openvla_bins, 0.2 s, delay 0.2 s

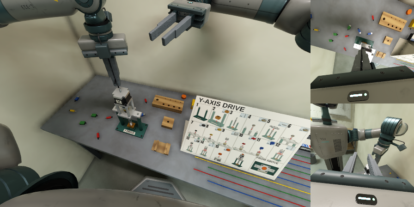R 12 -197 343, -67 70 -25, -73 -53 44, 40. L -152 -86 459, 0 64 77, 99 -11 9, 3. Base. Head 9 50. Camera 1398, 0 -64 -77

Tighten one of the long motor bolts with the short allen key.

128 128 128 128 128 128 80 128 129 128 128 181 191 1 128 128 128 128 128
